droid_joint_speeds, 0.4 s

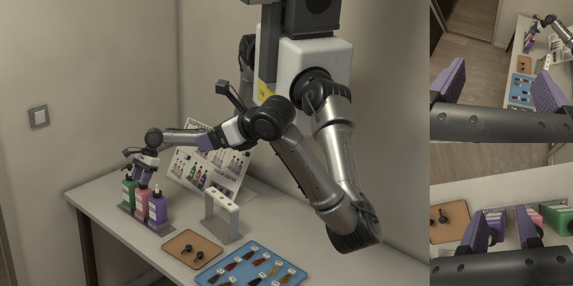R joints -2 13 17 90 31 -73 134, 441 -389 235, 40 20 -89, 46 -89 0, 40. L joints 21 58 23 125 -70 88 -14, 389 354 779, 43 -75 -51, -86 -51 3, 94. Torso joints 762. Base. Camera 743 1352 1313, -29 -84 -46, -95 32 1

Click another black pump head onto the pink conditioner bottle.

[-0.27, -0.37, -0.20, 0.13, -0.33, 0.29, 0.06, 0.57, 0.00, 0.00, 0.00, 0.00, 0.00, 0.00, 0.00, 0.00, 0.001, 0.000, 0.000, 0.000]
